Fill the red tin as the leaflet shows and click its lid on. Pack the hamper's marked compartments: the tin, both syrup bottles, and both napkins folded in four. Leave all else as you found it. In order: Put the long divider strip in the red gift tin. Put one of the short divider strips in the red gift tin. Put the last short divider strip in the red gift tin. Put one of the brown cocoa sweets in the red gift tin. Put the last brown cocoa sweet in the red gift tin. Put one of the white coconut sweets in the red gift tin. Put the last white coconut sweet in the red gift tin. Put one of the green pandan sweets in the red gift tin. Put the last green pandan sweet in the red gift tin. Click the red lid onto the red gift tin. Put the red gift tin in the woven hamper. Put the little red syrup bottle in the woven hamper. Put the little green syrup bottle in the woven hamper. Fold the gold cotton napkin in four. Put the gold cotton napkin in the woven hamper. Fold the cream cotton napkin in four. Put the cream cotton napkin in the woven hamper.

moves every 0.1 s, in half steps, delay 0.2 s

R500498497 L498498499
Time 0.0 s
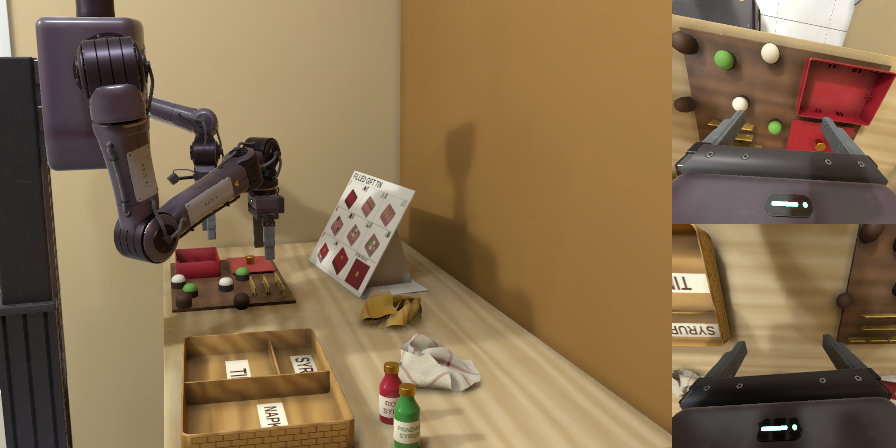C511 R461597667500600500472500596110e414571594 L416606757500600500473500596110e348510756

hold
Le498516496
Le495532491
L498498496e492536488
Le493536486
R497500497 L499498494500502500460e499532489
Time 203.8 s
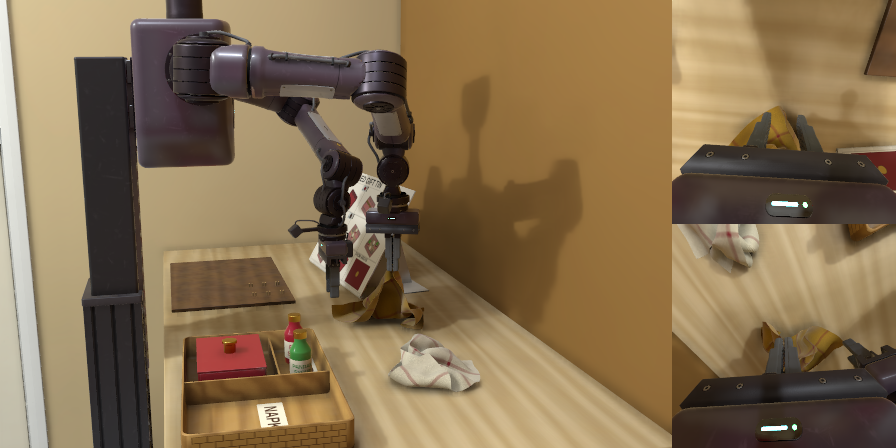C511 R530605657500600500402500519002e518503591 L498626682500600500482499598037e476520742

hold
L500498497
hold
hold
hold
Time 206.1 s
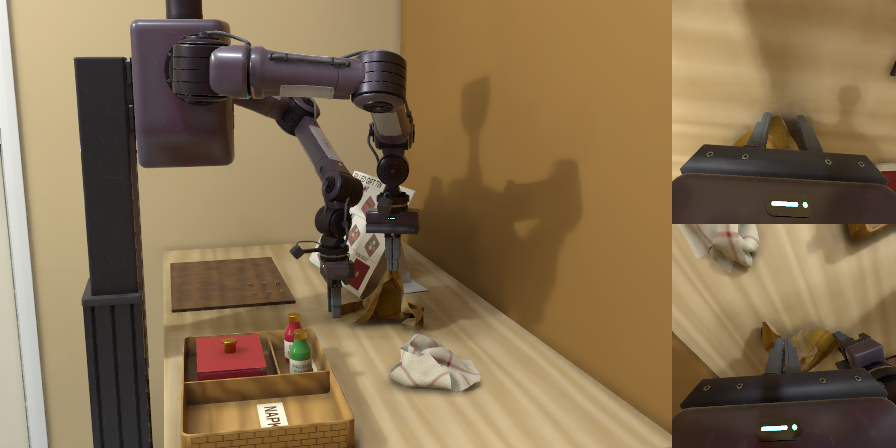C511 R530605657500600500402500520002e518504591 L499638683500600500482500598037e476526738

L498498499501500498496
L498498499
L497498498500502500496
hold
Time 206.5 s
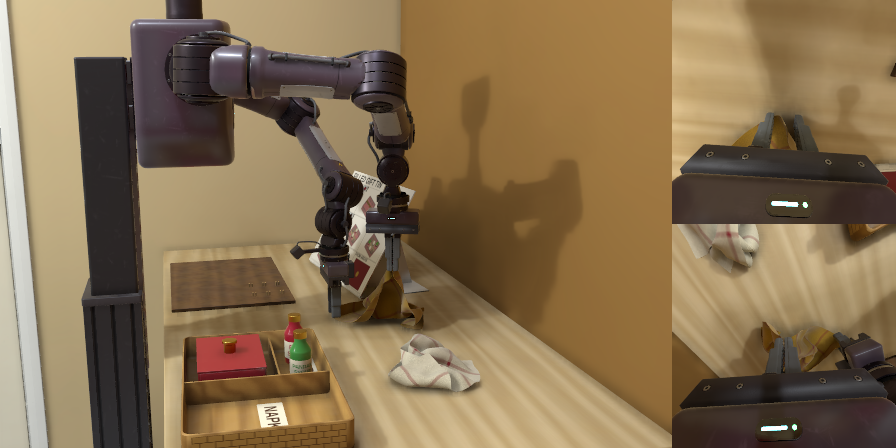C511 R530605657500600500402500520002e518504591 L499638683500600501481499598029e476526738

L498498499500500500496
hold
L500500500500500500496
hold
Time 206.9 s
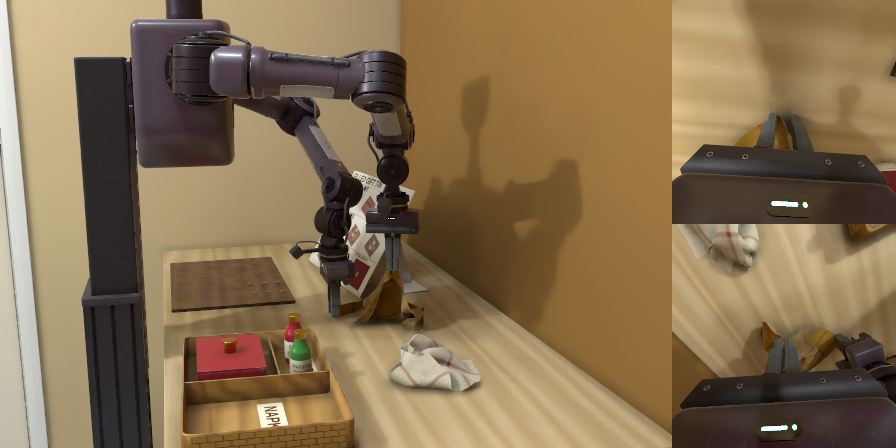C511 R530605657500600500402500520002e518504591 L499638682500600501482499598021e476526738

L498498499500500500496
hold
L498498499500500500497
hold
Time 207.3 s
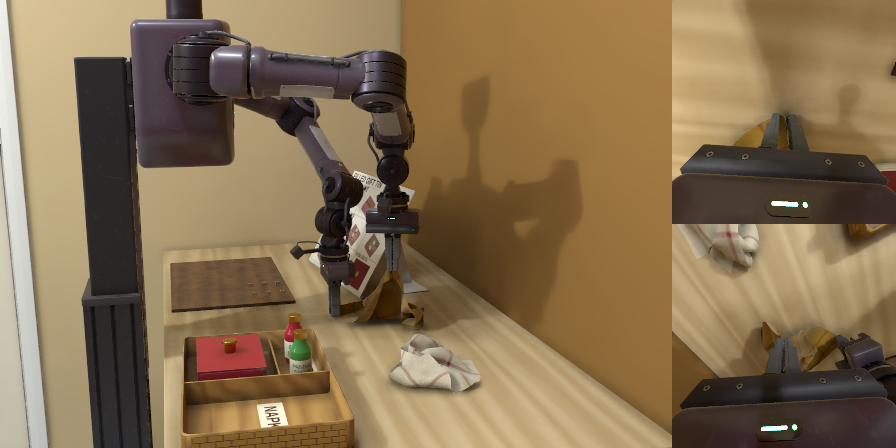C511 R530605657500600500402500520002e518504591 L499638682500600501482499598013e476526738

L497500500500500500497
hold
L498498499500500500497
hold
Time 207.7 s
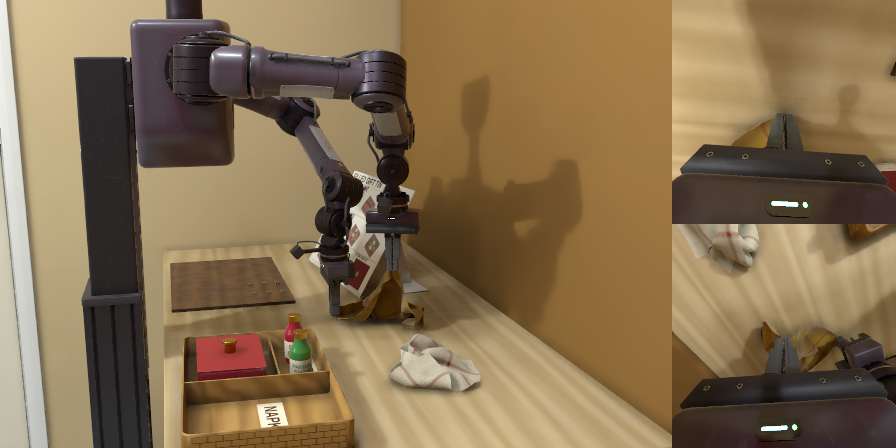C511 R530605657500600500402500520002e518504591 L499638683500600500482500598002e476526739

hold
L498500499501500498505
hold
hold
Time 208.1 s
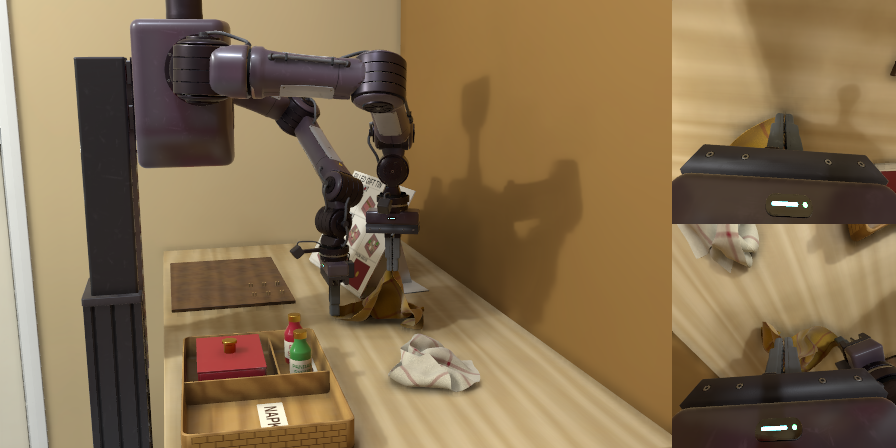C511 R530605657500600500402500520002e518504591 L499638682500600500482500598002e476526738

hold
hold
hold
hold
